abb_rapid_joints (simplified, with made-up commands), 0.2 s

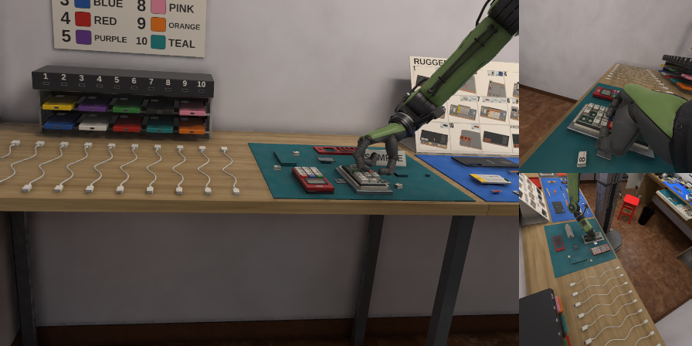R joints -38 45 56 38 76, 203 -500 23, 34 35 -87, 90 -38 20, 10, tips 17 29 107, 17 65 108, 6 43 74, -10 40 65. Torso joints 849. Base. Camera 981 270 355, -50 -81 -31, -86 50 7
MoveAbsJ [-38.0,45.2,55.8,38.2,75.7], v10, fine, tool0;
g_MoveTo 10.3;
Set_thumb [17.2,29.0,106.5];
Set_index [17.4,65.5,108.0];
Set_middle [6.3,43.2,73.8];
Set_ring [-10.2,40.2,65.4];
Set_torso [849.0];
Set_base [0.0,0.0,0.0];

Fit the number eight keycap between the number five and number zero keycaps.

MoveAbsJ [-38.4,45.6,56.3,38.3,75.9], v20, fine, tool0;
g_MoveTo 8.8;
Set_thumb [17.2,31.0,106.0];
Set_index [17.3,63.9,107.5];
Set_middle [6.3,43.2,74.0];
Set_ring [-10.2,40.3,65.1];
